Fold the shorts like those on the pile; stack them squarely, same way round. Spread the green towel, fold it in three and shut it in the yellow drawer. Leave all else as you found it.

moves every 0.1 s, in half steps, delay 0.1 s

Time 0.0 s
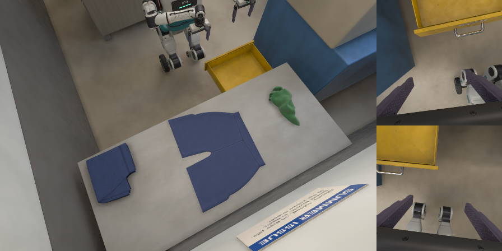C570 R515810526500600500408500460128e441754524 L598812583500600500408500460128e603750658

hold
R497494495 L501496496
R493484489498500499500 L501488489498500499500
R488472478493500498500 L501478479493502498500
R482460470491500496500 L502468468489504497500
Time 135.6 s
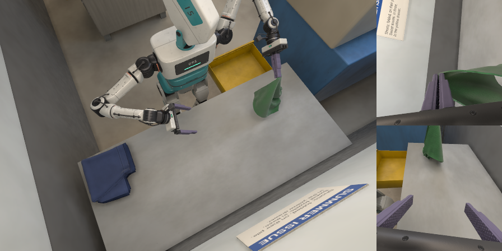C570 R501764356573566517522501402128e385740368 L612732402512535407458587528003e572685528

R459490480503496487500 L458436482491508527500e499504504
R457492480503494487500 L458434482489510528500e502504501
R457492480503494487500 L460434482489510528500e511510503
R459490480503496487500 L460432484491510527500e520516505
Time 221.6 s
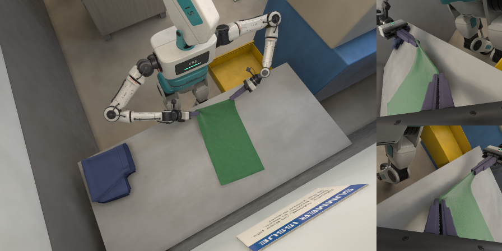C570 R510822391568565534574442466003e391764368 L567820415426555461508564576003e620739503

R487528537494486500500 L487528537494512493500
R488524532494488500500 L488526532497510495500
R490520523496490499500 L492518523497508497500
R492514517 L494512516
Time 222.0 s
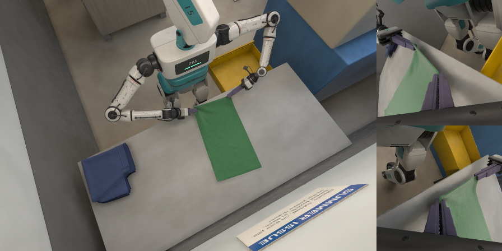C570 R507829400565567537576439477003e391766370 L564827424426557465517567572003e619740505

L496508509499502498500
R499502502500498500500
hold
hold
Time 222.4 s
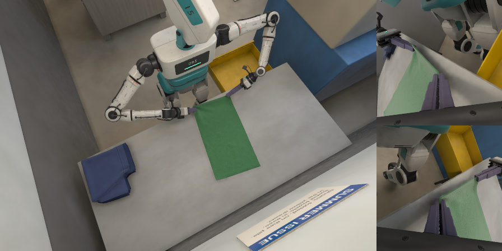C570 R507830402564566538576439479003e391767370 L563828426426557466519567572003e619740506

hold
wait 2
L501500498
hold
hold
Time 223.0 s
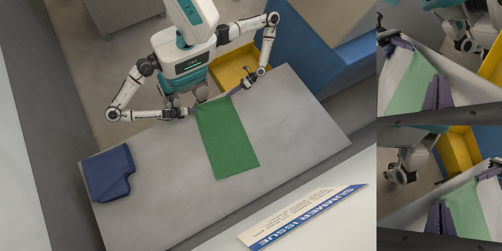C570 R507830401564566538576439479003e391767370 L563828425426557466519567572003e619740505

hold
R500498500498500501531 L501500502500500500531
hold
R500500500500500500500 L500500500
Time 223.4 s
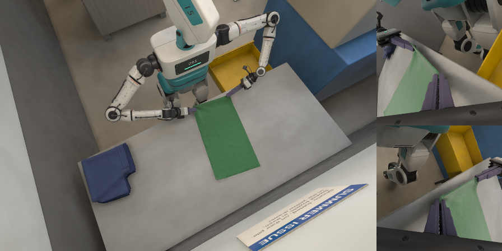C570 R507830401564567538576439479003e391767370 L563828425426557466519567572003e619740505

hold
hold
hold
hold
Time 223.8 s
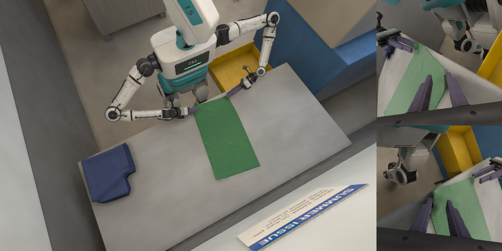C570 R507830401564567538576439479034e391767370 L563828425426557466519567572034e619740505

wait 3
R491498498 L507498504
R482496496 L517496508
R471492493 L525494514e478528541
R464488491 L530490519e469544554
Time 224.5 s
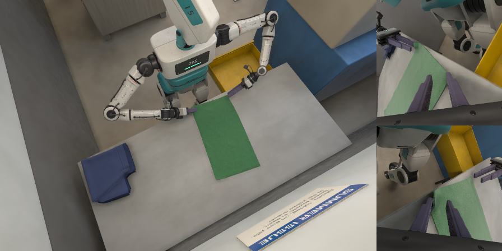C570 R505830401564567538576439479034e389766371 L565827426426557466519567572034e618742508

R466478488 L533478516e466546551
R471468483 L532468510e470536541
R478458481 L528458503e475530530
R483454482 L525452500e480526520
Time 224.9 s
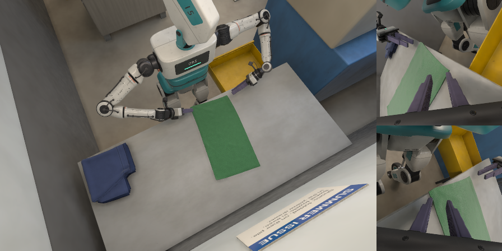C570 R497824398564567538576439479034e382758374 L572822429426558466519567572034e611751519

R487454483 L520454497e487520512
R490460486 L518460497e489520507
R493470489 L514468496e492520502
R494480493 L510480497e494514502
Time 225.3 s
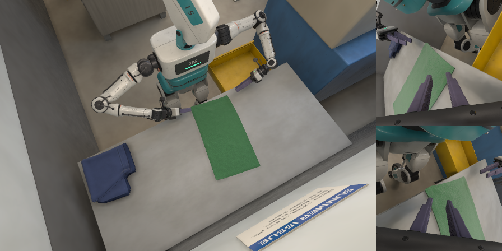C570 R494814394564567538576439479034e379752376 L577812429426558466519567572034e607756522

R499490496 L504490499e498506501
hold
R500500500
hold
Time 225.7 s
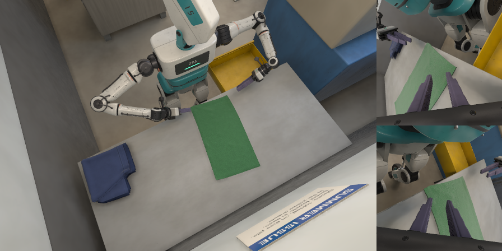C570 R494812393564567538576439479034e378751377 L578810429426558466519567572034e606758522

hold
R502502499502504501500 L498502499502498499500
R502504501505508505500 L495504497506494500500e496508501
R505506505508512506500 L493506496511490501500
R507506504510516508500 L493506496515488500500
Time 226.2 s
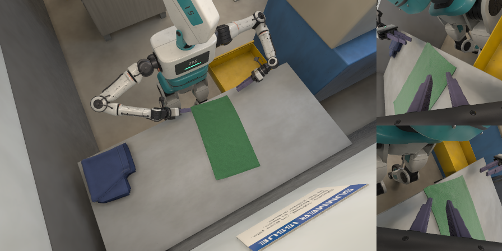C570 R494813393564567538577441475034e378751377 L577811429426558466517566574034e606758523

R509506504511520511500 L491508496518486499500
R511506503514524513503 L488510495521484501503
R512508505515524510500 L488512493521484501500e503498497
R510510506515524510500 L488512493521484501500e501508496
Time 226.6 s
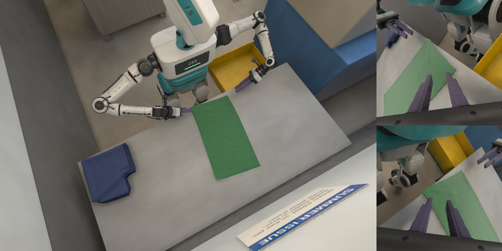C570 R496814394564569534576449459034e379752375 L575813427430562466509555583034e606757522

R510508506514524513500 L488510493521482501500
R512508505514524513500 L488510495521482501500
R512508505514524513500 L488510495521484501500
R510510506516524512500 L488510495521484501500
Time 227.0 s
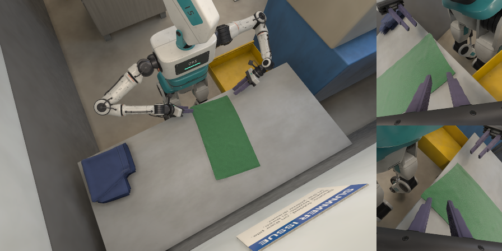C570 R498816396564571530571461441037e381755374 L572815426434567468497541591037e607757521

R509508504516526512500 L486510495520484499500
R509508504514524513500 L486510495520482499500
R510508506514524513500 L488512493519482501500
R510508506516524512503 L488512493519484501503
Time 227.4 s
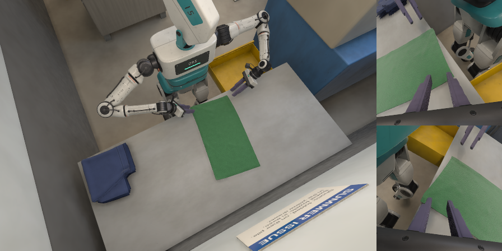C570 R501818397562574526561475425037e385758372 L570817425438572471485526595037e610753518

R510508506516524512500 L488510495521484501500
R510510506514524513500 L488508495521482501500
R510508506514524513500 L486510495521482501500
R510510506513524511500 L486512495519484501500
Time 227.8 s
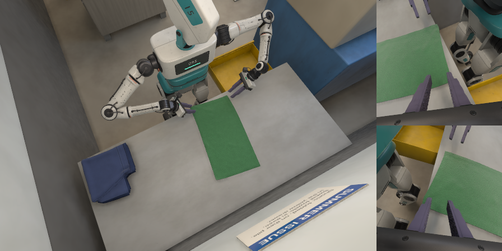C570 R503820398559577524548490413040e389763370 L567820424441576474473511596040e615746513

R512522507510518508500 L484522494515490500500
R517534508507510504500 L481534493508494500500
R519538507 L481538493
R517536508 L484536494e514466436
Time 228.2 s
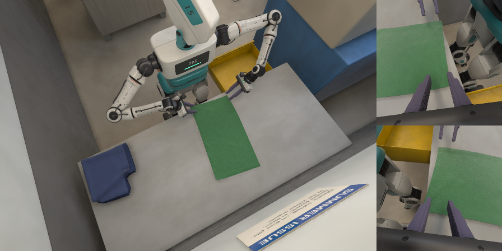C570 R506825399558579522536500407040e393769369 L563825422442579478465500594040e621735500

R512528507 L488528495e510472444
R509520504 L493520496e506484459
R504510501 L495510497e502498485
hold
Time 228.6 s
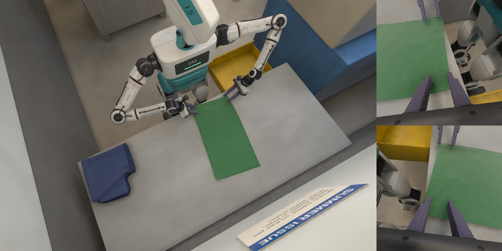C570 R509831401558579523536500407040e397773369 L560831421442579478464500593040e623729488

hold
hold
R500500500
R500502500 L500502500
R500504500
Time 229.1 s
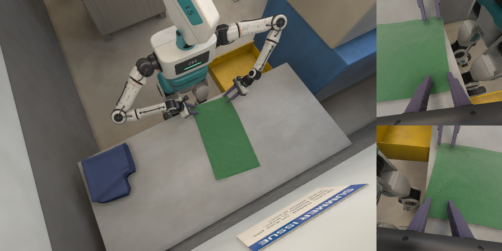C570 R509831401558579522536500407040e397773369 L560831421442579477464501593040e623730488

L500502500
R501502502 L500502500
R501502502 L500504500
R500504500
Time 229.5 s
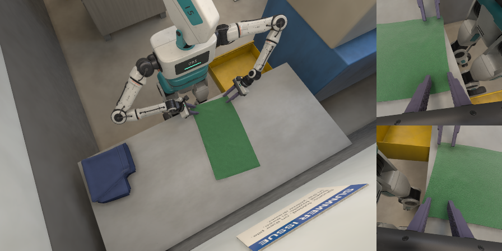C570 R509832401558579522536500407040e397774369 L560832421442579478464501593040e623730488

hold
R500502500 L500502500
R500504500
R500504500 L500502500
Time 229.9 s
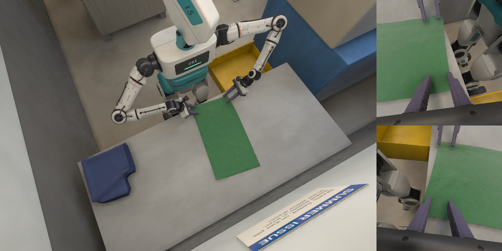C570 R509833401558579522536500407040e397774369 L560832421442579478464501593040e623730487

R500506500 L500502500
R500506500
L502502499
R500506500 L502504499
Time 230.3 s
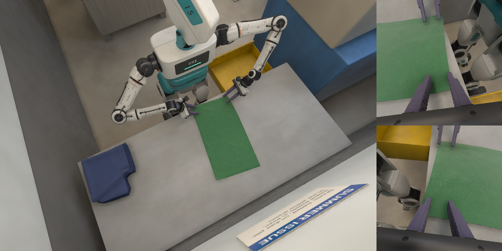C570 R509833401558578522536500407040e397774369 L560833421442579478464501593040e623730487

hold
hold
L500502500
hold
L500502500
hold
R498506501 L500504500
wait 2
R500506500501500502490 L500502500502500499490
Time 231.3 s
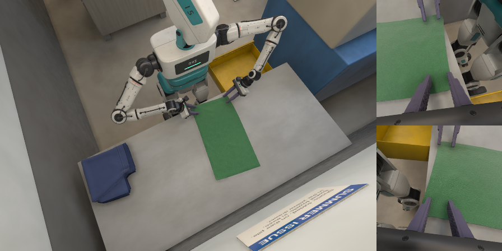C570 R509833401558578522536500407040e397774370 L560833421442579477464501593040e623730487

hold
hold
hold
R498506499
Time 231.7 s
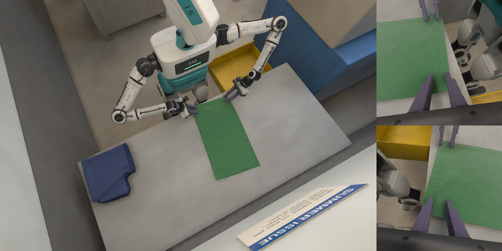C570 R509833401558578523536500407030e397774369 L560833421442579478464500593030e623730486

L500504500
R498506499499500502490 L500504500500500500490
R498506499499500502490 L500504500500500500490
hold
L501502502
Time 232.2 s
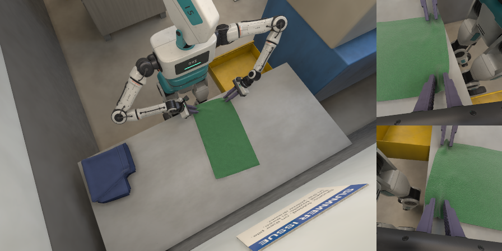C570 R509833401558579522537500407020e397774369 L560833421442579478464500593020e623730486

R498508499501500502490 L501502502500500500490
R498506499501500502490 L500504500500500500490
R498506499501502502494 L500504500500500500490
R499508498501502502495
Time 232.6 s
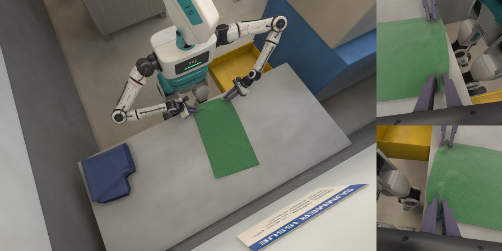C570 R509833401558578523537500407011e397774369 L560833421442578477464500593020e623730487

R498506499499500502494 L500504500502500499490
L500504500502500499495
R500508500
hold
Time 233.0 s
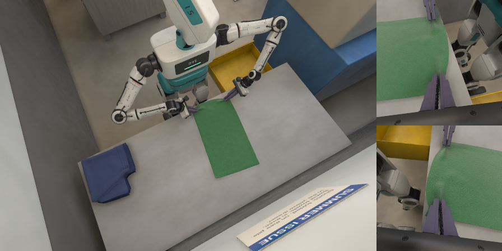C570 R509833401558579522536500407005e397774369 L560833421442579478464500593005e623730486

hold
R498506499501500502490
L501502502500500500490
hold
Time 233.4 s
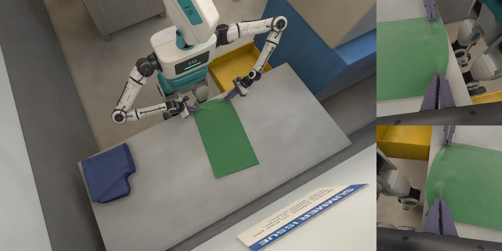C570 R509833401558579522537500407004e397774369 L560833421442579478464500593004e623730486

hold
L500504500
hold
hold
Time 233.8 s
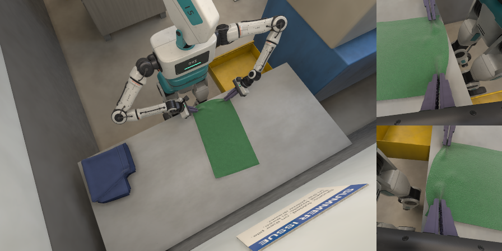C570 R509833401558579522537500407004e397774369 L560833421442578478464500593004e623730487

R499500498502504501500 L500496500502498499500
R501490496505508503500 L501488498504494501500e499482496
R502476491507512504500 L503476495509490502500e498470492
R504466491509514504500 L502466493511488503500e496472499
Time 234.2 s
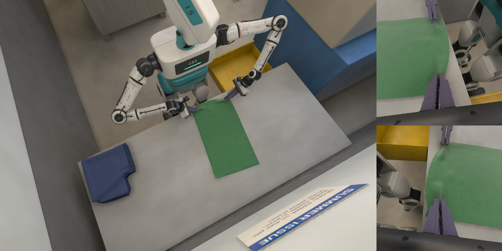C570 R509833401557579522534502406004e397774369 L560832421443579477462499592004e623729487

R503468487514518505500 L504468491514484507500e497482503
R506474484518522504500 L507474486515480510500e498490501
R507478481519522503500 L507478481517478510500e500488494
R507482481519522503500 L506480482517476510500
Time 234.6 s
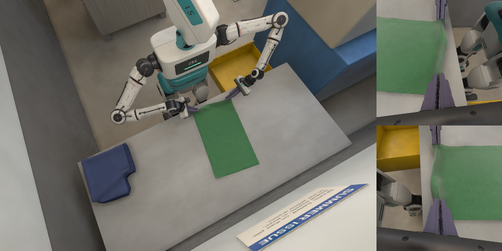C570 R510825397558578523519514403004e397772368 L562825418441578478450486585004e622724487

R505482480519522503500 L507482481517476510500
R506480482519524503500 L508480483515478510500
R506480482519524503500 L508480483515478510500
R506480482519522503500 L508480483517476510500
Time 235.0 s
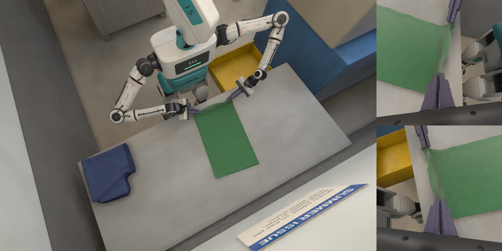C570 R511821393560576524502528404004e396770368 L563820414439576477438472573004e622722485

R506480482519522503500 L507480481518478512500
R507480480519522503500 L507480481518478512500
R507480481519522503500 L508482483517478510500
R506480482519522503500 L507482481515478510500
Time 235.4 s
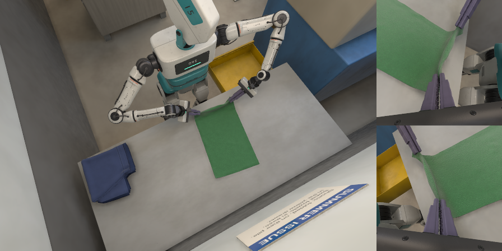C570 R512817390562575525487540409004e396769367 L565816411437574477430459559004e622721484

R505484480520522505500 L509484481517478510500
R508486477520522505500 L511484478519478509500
R508488477522522504500 L510486477519478509500e500500484
R508488475522522504500 L510488477518480512500
